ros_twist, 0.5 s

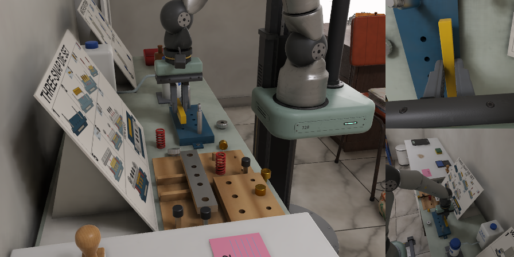R 173 -388 30, 0 0 -100, 1 -100 0, 13. Camera 1103 -512 421, -89 15 -43, 17 98 -1

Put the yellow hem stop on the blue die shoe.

twist: {linear: {x: 0.000, y: 0.000, z: -0.020}, angular: {x: 0.00, y: 0.00, z: 0.00}}
gripper: {position: 0.000}
